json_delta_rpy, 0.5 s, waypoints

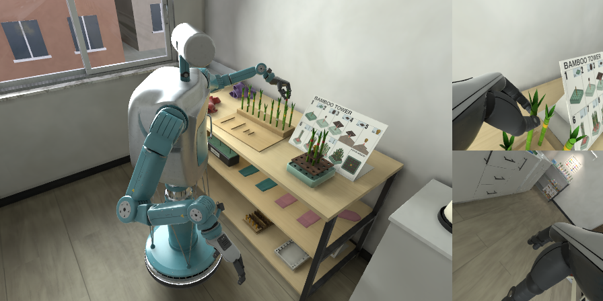R 324 -502 58, 0 -1 -100, 82 -58 0, 96, tips 15 -12 123, 21 106 124, 4 106 125. L 521 521 214, 36 -61 -70, -86 -51 0, 0, tips 16 -35 124, 17 -57 125, 6 -44 70. Base. Camera 372 -1024 879, -10 81 -57, 99 14 2

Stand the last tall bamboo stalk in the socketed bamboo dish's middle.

{"right": {"position": {"x": -0.2, "y": 0.0, "z": 0.3}, "rotation": {"roll": 0.1, "pitch": 0.0, "yaw": 0.0}, "thumb": {"thumb_x": 0.0, "thumb_y": 0.1, "thumb_z": 0.0}, "index": {"index_x": 0.0, "index_y": -0.1, "index_z": 0.0}}, "left": {"position": {"x": -2.5, "y": -8.2, "z": 102.5}, "thumb": {"thumb_x": 0.9, "thumb_y": -10.3, "thumb_z": -2.9}, "index": {"index_x": 1.5, "index_y": 9.6, "index_z": -4.0}, "middle": {"middle_x": 0.0, "middle_y": -0.1, "middle_z": -4.7}}, "base": {"forward": 0.2, "left": 0.1, "turn_left": 0.0}}
